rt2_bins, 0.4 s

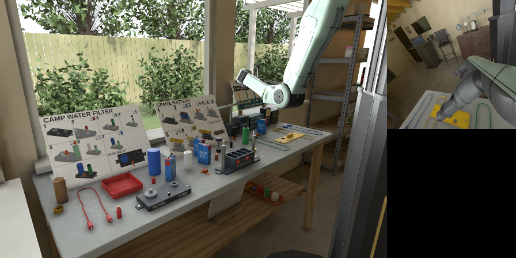R 180 -494 272, -40 -72 -57, -88 47 2, 81, tips 20 -13 147, 20 121 150, 8 53 90, -13 48 80. Base. Camera 215 914 481, 32 -90 -28, -94 -33 -1

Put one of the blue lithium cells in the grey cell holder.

0 128 128 128 128 128 128 76 128 128 128 128 128 128 128 128 128 128 128 128 128 128 167
